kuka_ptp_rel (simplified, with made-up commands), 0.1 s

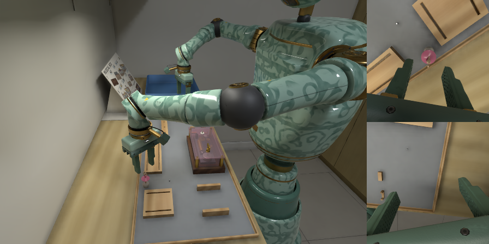R joints 113 68 -123 119 110 -85 54, 399 -334 139, 0 0 -100, 34 -94 0, 88. L joints 91 21 -103 64 119 -89 19, 578 153 99, -2 0 -100, 77 64 -2, 44. Torso joints 340. Base. Camera 528 703 570, -11 -86 -49, -99 11 3

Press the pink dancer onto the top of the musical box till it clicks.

L: PTP_REL {A1 -0.08, A2 -0.20, A3 0.03, A4 -0.30, A5 -0.01, A6 0.00, A7 -0.10}
